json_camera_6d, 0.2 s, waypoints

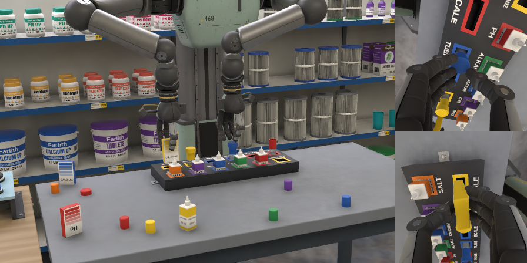R -88 44 1817, 3 97 24, -33 -22 92, 11, tips 0 -15 143, 23 14 146, 0 14 146, -23 14 146. L 116 14 1881, 2 97 25, 55 20 -81, 14, tips 0 16 145, 23 -14 147, 0 -15 147, -23 -15 147. Base. Camera 608, -3 -97 -25
{"right": {"position": [-0.088, 0.044, 1.817], "rotation": [-0.944, 0.109, -0.312, -0.329, -0.221, 0.918], "gripper": 0.011, "thumb": [0.000, -0.015, 0.143], "index": [0.023, 0.014, 0.146], "middle": [0.000, 0.014, 0.146], "ring": [-0.023, 0.014, 0.146]}, "left": {"position": [0.116, 0.014, 1.881], "rotation": [0.833, -0.153, 0.531, 0.552, 0.198, -0.810], "gripper": 0.014, "thumb": [0.000, 0.016, 0.145], "index": [0.023, -0.014, 0.147], "middle": [0.000, -0.015, 0.147], "ring": [-0.023, -0.015, 0.147]}, "base": [0.000, 0.000, 0.000]}

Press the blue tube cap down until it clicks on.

{"right": {"position": [-0.088, 0.043, 1.817], "rotation": [-0.940, 0.112, -0.322, -0.340, -0.220, 0.914], "gripper": 0.000, "thumb": [0.000, 0.023, 0.118], "index": [0.023, -0.009, 0.135], "middle": [0.000, -0.008, 0.135], "ring": [-0.023, -0.008, 0.135]}, "left": {"position": [0.117, 0.016, 1.882], "rotation": [0.837, -0.152, 0.526, 0.547, 0.189, -0.816], "gripper": 0.004, "thumb": [0.000, 0.012, 0.144], "index": [0.023, -0.011, 0.146], "middle": [0.000, -0.011, 0.146], "ring": [-0.023, -0.011, 0.146]}, "base": [0.000, 0.000, 0.000]}
